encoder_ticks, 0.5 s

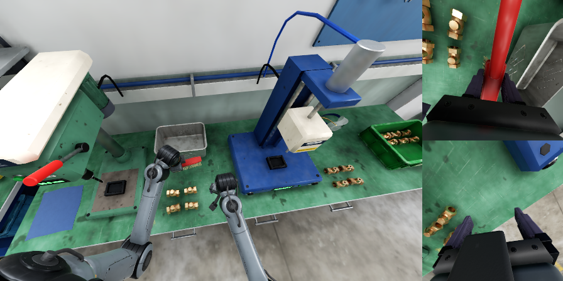R joints 9 -5 -41 94 8 -105 33, 393 34 129, 0 0 -100, 0 -100 0, 94. L joints -2 -2 11 116 -22 -102 -42, 440 297 172, 20 9 -98, 77 60 22, 40. Torso joints 558. Base. Head 22 57. Camera 226 26 879, 50 20 -84, 38 -93 0
2154,1987,1581,3123,2141,852,2428,94,2025,2024,2173,3367,1792,888,1570,40,558,0,0,2048,2300,2698

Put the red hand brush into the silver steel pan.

2156,1987,1581,3122,2141,851,2429,94,2026,2022,2175,3367,1793,888,1568,30,558,31,-9,2018,2301,2698
